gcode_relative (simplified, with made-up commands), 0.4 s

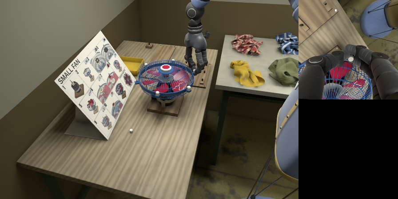R 552 -199 167, -9 6 -99, -83 55 11, 0, tips 0 -8 175, 15 2 174, -15 18 178. Base. Camera 316 779 782, 34 -70 -62, -91 -41 -4

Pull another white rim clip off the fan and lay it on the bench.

G91 G1 X0.3 Y0.1 Z17.0
M100 (thumb) 0.0 2.4 -1.5
M100 (index) 0.0 -1.9 -0.5
M100 (middle) 0.0 -0.9 -0.8
